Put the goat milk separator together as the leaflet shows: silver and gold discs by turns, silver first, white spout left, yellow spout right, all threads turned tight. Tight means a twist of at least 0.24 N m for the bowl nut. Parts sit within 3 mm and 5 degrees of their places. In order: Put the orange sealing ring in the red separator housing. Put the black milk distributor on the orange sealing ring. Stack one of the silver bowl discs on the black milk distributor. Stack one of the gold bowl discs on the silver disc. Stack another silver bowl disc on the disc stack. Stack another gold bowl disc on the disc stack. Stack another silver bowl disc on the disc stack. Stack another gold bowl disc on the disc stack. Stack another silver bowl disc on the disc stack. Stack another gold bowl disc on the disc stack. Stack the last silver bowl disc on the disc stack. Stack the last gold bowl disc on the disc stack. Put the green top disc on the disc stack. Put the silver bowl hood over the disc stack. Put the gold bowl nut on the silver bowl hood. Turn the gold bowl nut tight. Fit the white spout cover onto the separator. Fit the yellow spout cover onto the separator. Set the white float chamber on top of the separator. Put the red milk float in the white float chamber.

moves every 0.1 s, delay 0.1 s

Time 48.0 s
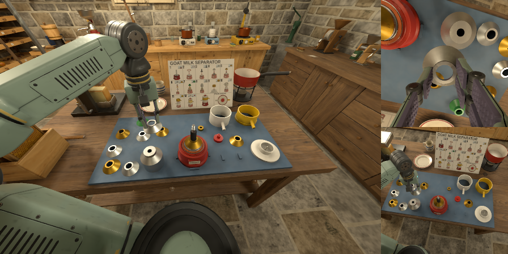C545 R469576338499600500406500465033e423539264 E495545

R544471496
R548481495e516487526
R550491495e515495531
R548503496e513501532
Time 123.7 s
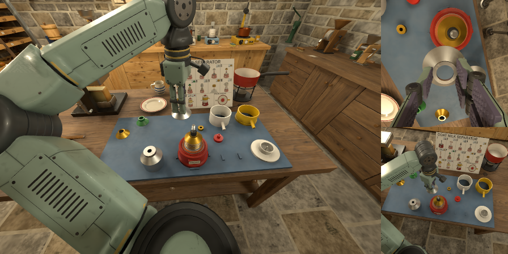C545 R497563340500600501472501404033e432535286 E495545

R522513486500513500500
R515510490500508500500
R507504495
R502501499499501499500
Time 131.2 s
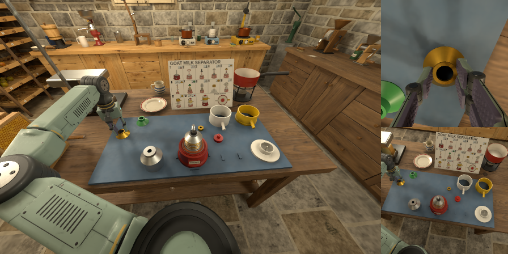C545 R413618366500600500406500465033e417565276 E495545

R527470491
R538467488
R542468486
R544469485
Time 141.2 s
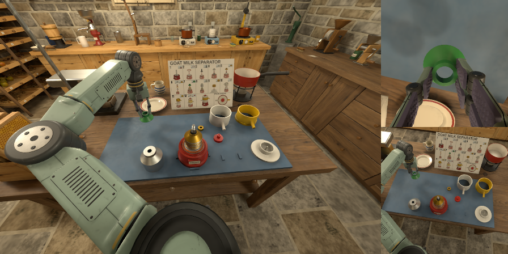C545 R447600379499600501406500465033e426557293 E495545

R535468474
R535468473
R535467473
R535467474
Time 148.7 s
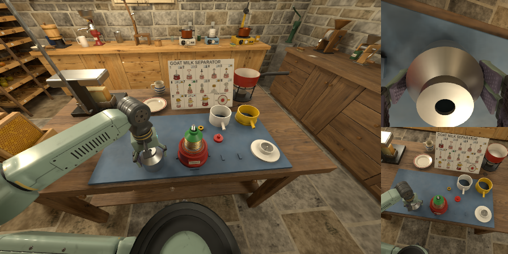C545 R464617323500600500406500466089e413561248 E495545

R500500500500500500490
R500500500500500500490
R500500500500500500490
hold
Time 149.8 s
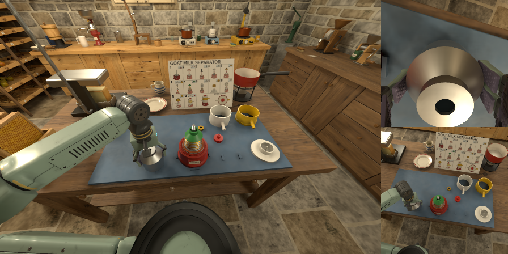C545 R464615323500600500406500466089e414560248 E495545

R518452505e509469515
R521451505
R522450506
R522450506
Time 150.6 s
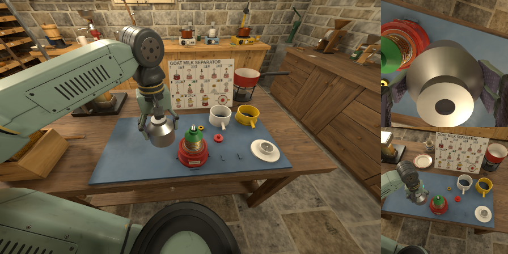C545 R480576327500600500406500466089e422539263 E495545

R532461508e520479531
R541470510e522486539
R545489512
R542504512
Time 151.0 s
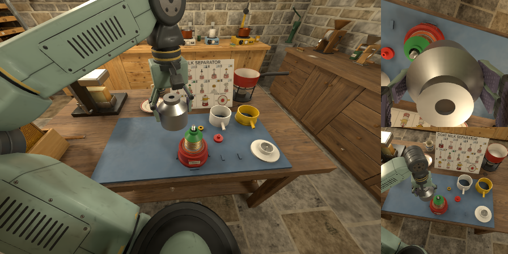C545 R493560330500600499406500466089e430532276 E495545

R531510508e512500525
R520509505e505510523
R508506503e500511515
hold
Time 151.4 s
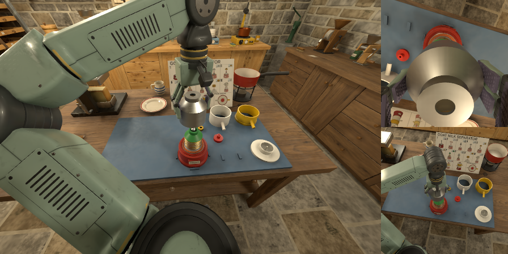C545 R506562334499600500406499466089e436531287 E495545

hold
hold
R500505500
R501512499
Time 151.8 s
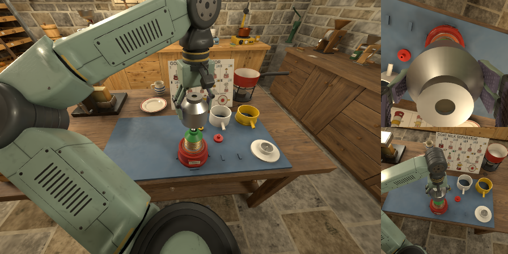C545 R507563334500600500406500466089e435532289 E495545

R500520499
R500524499
R500528499
R500529500
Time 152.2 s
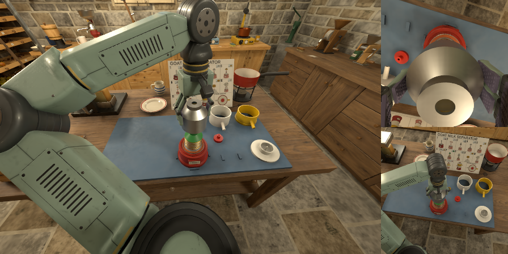C545 R507570334500600500406500466089e434536289 E495545

R500529500
R500529500
R500526500e496509500
R500522500e497506499
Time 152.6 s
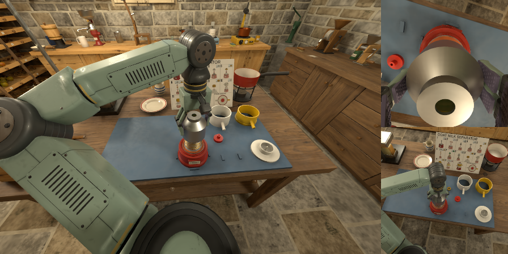C545 R507582334500600500406500466089e431541290 E495545

R499518500
R500516499
R500516500
R500515500
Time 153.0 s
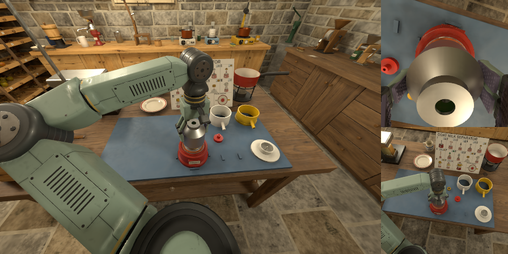C545 R507591334500600500406500466089e430544290 E495545

R500512500
R500508500
R500505499
R500503500500500501516
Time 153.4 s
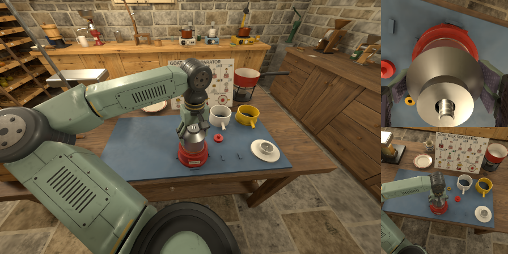C545 R507596334500600500406500466089e429546290 E495545

R500501500
hold
hold
hold
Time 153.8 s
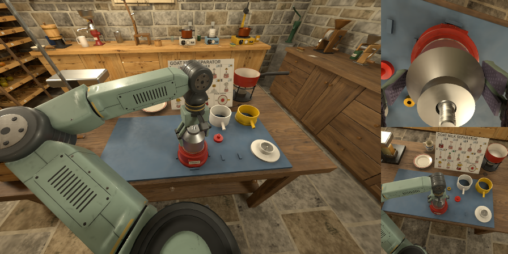C545 R507597334499600500406499466102e429546291 E495545

hold
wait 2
R500493500
R500484500500499500500
R500471500500496500500
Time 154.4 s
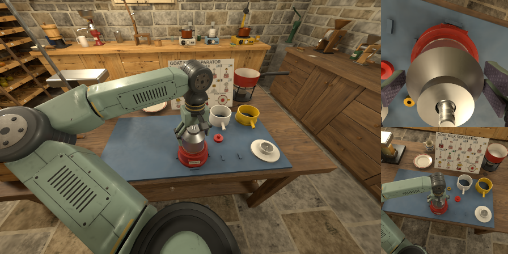C545 R507596334499600500406499466105e429546291 E495545

R500460502500493500500
R501454506500488500500
R503458510500484499500
R505469516500481500500e515482506
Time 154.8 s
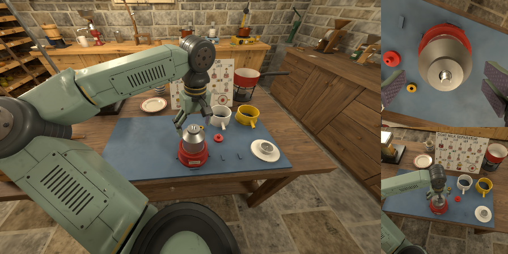C545 R507581335499600500410499456105e432539289 E495545

R506479521500480500500e515491515
R507493526500481500500e514496518
R508502530500481500500e513503522
R509509533500481500500e514509525
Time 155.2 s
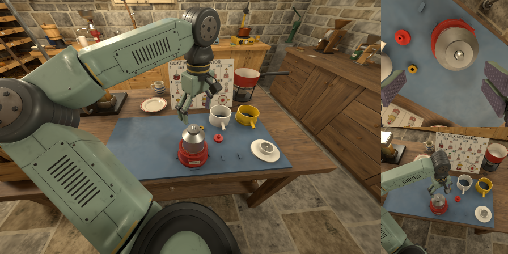C545 R509572343500600499425500434105e438534294 E495545

R509513533500481500500e514508523
R509515534501480500500
R509515534501481500500
R509516533501481500500e515505519
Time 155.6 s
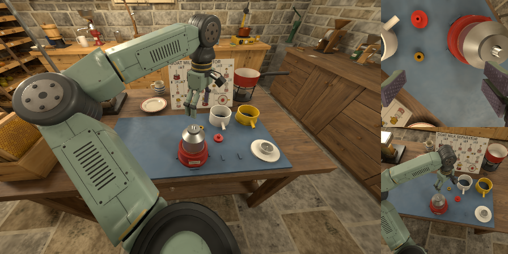C545 R513576356500600498446499416105e444536303 E495545

R508518530501481500500e512516522
R507521526501481500500e509517519
R506524522501480500460
R505526517501481500460
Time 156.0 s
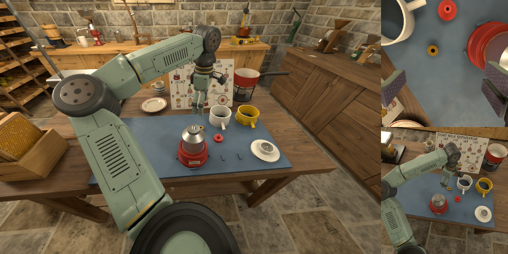C545 R516584369500600499471499404105e450541311 E495545

R504528514501481500460
R502531510501481500460
R502533506501481500460
R501534502501482500500
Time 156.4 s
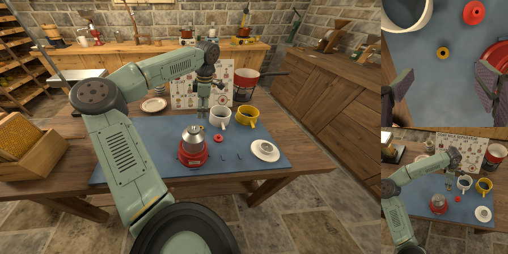C545 R518595375500600499498499400081e451544315 E495545

R501532501501484500500
R500524500500488500500
R500515500500492499500
R500507500
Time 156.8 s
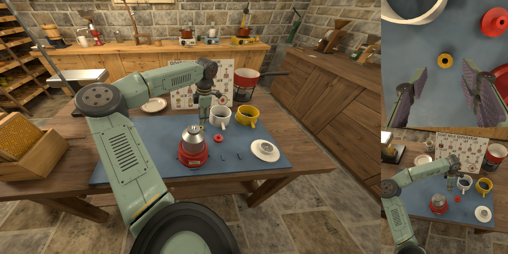C545 R518608375500600500521500402050e451548316 E495545

hold
hold
R500506500
R500515499500500501500
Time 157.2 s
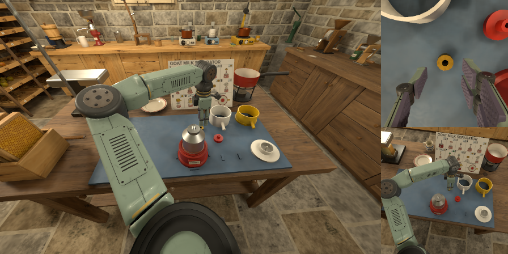C545 R518610375501600500524500403050e450549316 E495545

R499525499
R500530499
R499527500
R500519500
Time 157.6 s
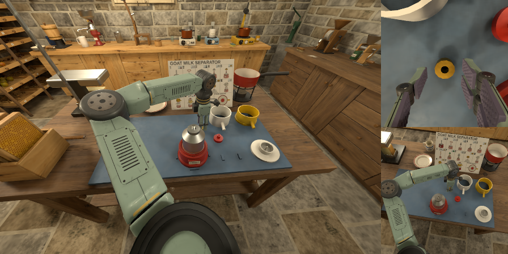C545 R518620375500600500524500403050e449553317 E495545

R500509500
hold
R500500500
R500500500500500500460
R500500500500500500460
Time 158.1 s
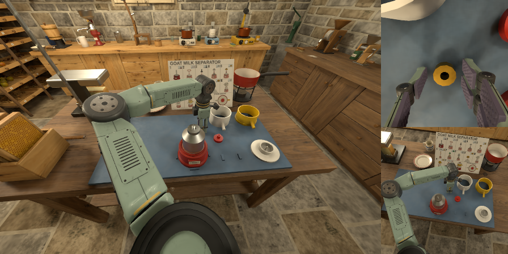C545 R518624375500600500524500403050e449555318 E495545

R500500500500500500460
R500500500500500500460
R500500500500500500461
hold
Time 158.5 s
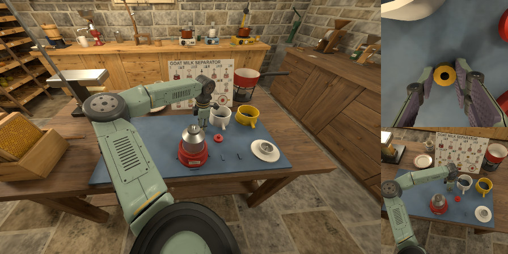C545 R518624375500600500524500403030e449555318 E495545

hold
hold
hold
hold
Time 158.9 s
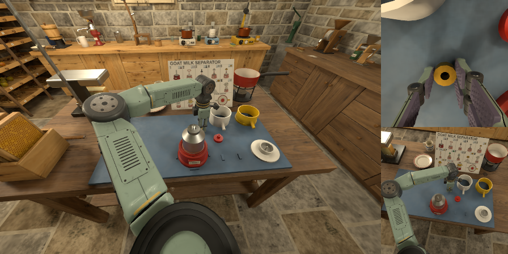C545 R518624375500600500524500403029e449555317 E495545

R500493500
R499484499500499500500
R498474494500493500500
R497468489500487500500
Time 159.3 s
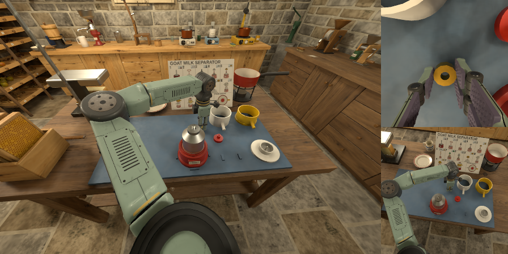C545 R518619375500600500525500403029e449554317 E495545

R496466485500483500500e493490490
R496465483500481500500e492494490
R496466483500480500500
R496466483499480500500e495489490
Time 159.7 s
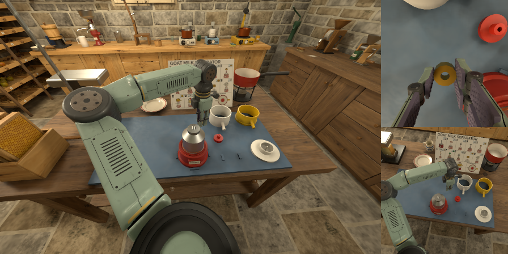C545 R517605369500600501548501412029e446548312 E495545

R495465483499480500500e494493491
R495466483499480500500e495490490
R495467483500480501500e497482486
R496466482500480501500e498480485
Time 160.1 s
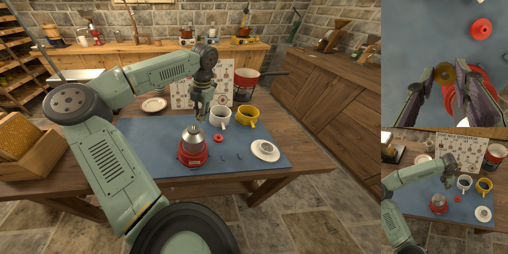C545 R514591361500600500571500430029e444544308 E495545

R496466482500481500500e497489490
R495467482499480500500e496493491
R494472480499480500500
R494477477499480500500
